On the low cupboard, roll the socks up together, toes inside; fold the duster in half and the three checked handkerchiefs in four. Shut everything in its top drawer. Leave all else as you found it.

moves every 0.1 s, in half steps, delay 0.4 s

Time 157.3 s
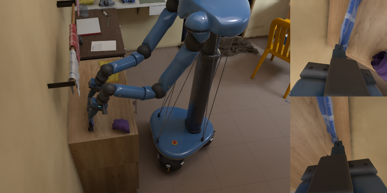C545 R415807554448585490417447485002e501765617 L422807512448585490583553516002e524784545

R526526505499500506500 L526526505499500506500
R526526505501500506500 L526524505499500508500
R524524504499500506500 L526524505499500508500
R524522504499500506500 L526524505499500506500
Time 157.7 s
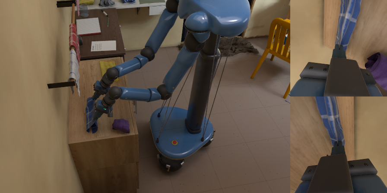C545 R420813555443582490420442485002e507772620 L428813513443582489580558515002e533789547

R526522505499500508500 L526524505499500506500
R526524505499500508500 L524522504499500506500
R524522504499500506500 L524522504499500506500
R524520504499500506500 L524520504499500506500
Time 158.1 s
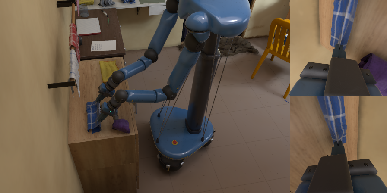C545 R425818556440579489422439486002e513778624 L433818514439579489577562515002e541793550

R526520505499500506500 L526520505499500506500
R524520504499500506500 L526520505499500508500
R522518504499500506500 L522518504
R514510503499500504500 L512510502499500504500
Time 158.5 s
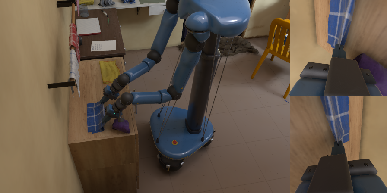C545 R431824557435575488426434486002e518782627 L439824516436576488574566514002e549795553

L504504501
R500500500
hold
hold
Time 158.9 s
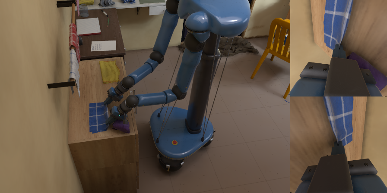C545 R437828558432572488429431487002e523785630 L444829516432572487571569513002e556797556

hold
L500498500
hold
hold
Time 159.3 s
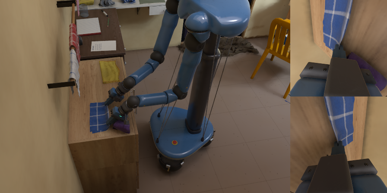C545 R437829558432572488429431487002e523786631 L445829517432572487571570513002e557797556

R500502500500500500512 L500498500500500500512
R500504500
hold
R502500500
R510500502 L508494501
R520502504 L516488503
R526500505 L519484506
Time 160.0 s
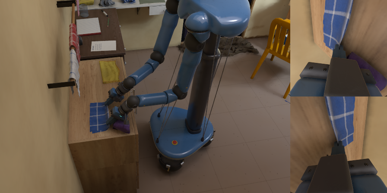C545 R437829558432572488429431487002e523786631 L445829516432572487571570513003e557797556

R528498505 L519478508
R526492505 L514470511
R525484507 L507464516
R517462516 L500452520
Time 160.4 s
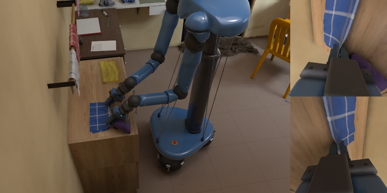C545 R438830558432572488429431487014e525787632 L446828517432572487571570513014e559797557

R509444526500500500526 L496446524500500498526
R501456539501500496500 L492464519507490495500
R495476548500502492500 L490488512516478491500
R490486551500504490500 L488500512520474490500
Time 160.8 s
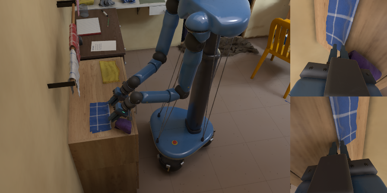C545 R445828560432572488429430487014e528789634 L449821519431572487570570513014e561797558

R491488549500504490500 L487502514520474490500
R491488549500502490500 L489502514518474489500
R491488547500502490500 L489500514518476489500
R491488547500504492500 L489500516519476487500
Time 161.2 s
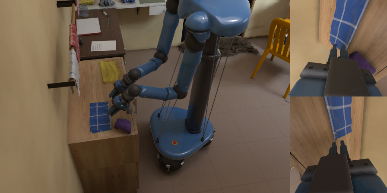C545 R446819566433573488428432487014e530791639 L448814523434574486571567520014e556797557

R493488548500504492500 L488500518519474487500
R491490545500502490500 L488500520520474490500
R491490545500502490500 L488500520520476490500
R491490545502504490500 L488502522518476489500
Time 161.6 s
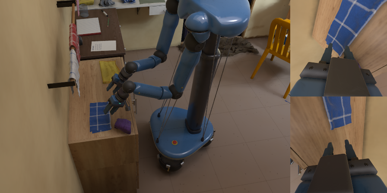C545 R444817577439578488422438489040e529792643 L445814526443581486570557544040e549795556

R492490543502504490500 L488502522518474489500
R492490541500502492500 L488500522518474489500
R492490541500502492500 L487500524516474489500
R492490541 L489502526512472490500
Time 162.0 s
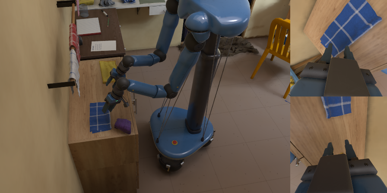C545 R442814587445583489418444491040e528793647 L443814530453588488564542564040e541793555

R490492541501500496500 L487500526510470492500
R490492541501500496500 L487500526510468492500
R490492541501500496500 L487502528510468490500
R491494539 L486504532510470490500
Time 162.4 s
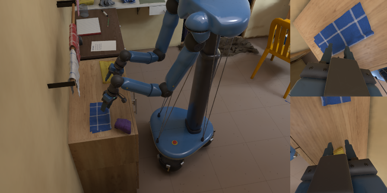C545 R440812598451587491414450493040e526793649 L440815535464593493550526583040e533790554

R491492537501500496500 L486502532510470492500
R491492537 L487502534510468492500
R491492537503500496500 L487504536510470492500
R491494537 L485504538510470492500
